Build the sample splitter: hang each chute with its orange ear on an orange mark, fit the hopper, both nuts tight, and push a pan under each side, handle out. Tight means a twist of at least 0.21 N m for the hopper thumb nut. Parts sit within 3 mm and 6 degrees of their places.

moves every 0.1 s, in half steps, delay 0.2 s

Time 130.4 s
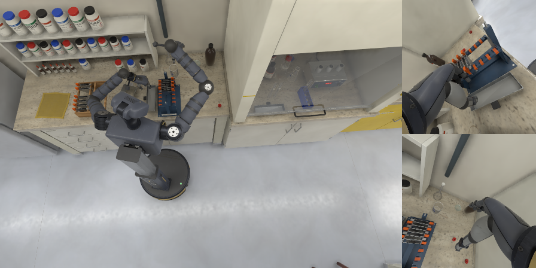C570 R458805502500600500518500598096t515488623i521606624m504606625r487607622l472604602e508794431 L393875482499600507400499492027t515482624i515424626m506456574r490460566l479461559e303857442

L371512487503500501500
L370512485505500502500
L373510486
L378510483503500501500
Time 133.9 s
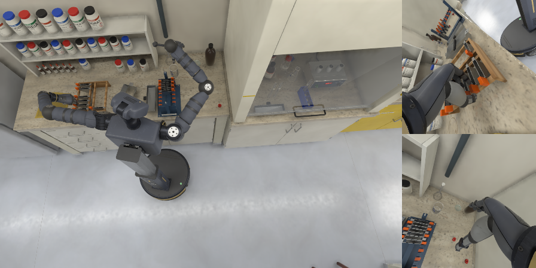C570 R458805502500600500518500598096t515488623i521606624m504606625r487607622l472604602e508794431 L247897460498597524400500492015t515475625i515434626m506456574r490460566l478461559e269813399

Lt500495500i501507500
Lt500496499i501505499
Lt500492498i501508497m500500497r500500497l500500497
Ll501500497
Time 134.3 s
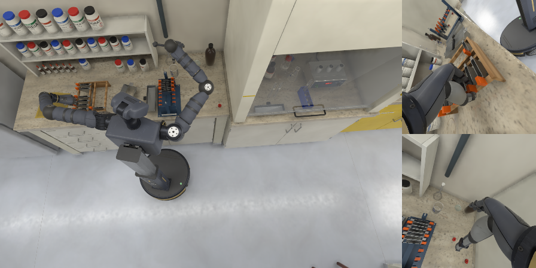C570 R458805502500600500518500598096t515488623i521606624m504606625r487607622l472604602e508794431 L247899460498597524400500492009t515472625i515439627m506456574r490460566l478461559e269814400

Lt501489497i502510497m500500497r500500497
Lm500500497r500500497l501499498
hold
Lm500500497r500500497l500500498
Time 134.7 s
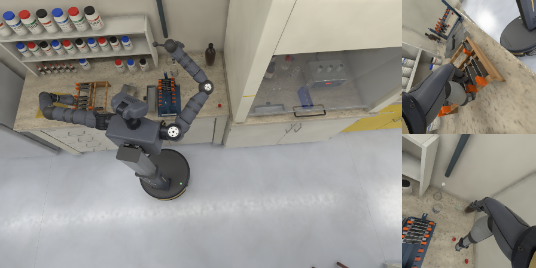C570 R458805502500600500518500598096t515488623i521606624m504606625r487607622l472604602e508794431 L247899460498597524400500492008t515471625i516440626m507456571r491460563l479461557e269814400

L500498500m500500497l500500498
L500488500
L500474500m500500497r499499498l500499498
L499454498
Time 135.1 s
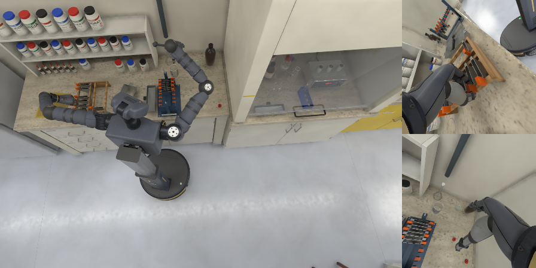C570 R458805502500600500518500598096t515488623i521606624m504606625r487607622l472604602e508794431 L247899460498597524400500492008t515470625i516439626m507456567r491460560l479460554e269814400

L500436500
L502424499i501511497r500498499
L502420499
L507418501
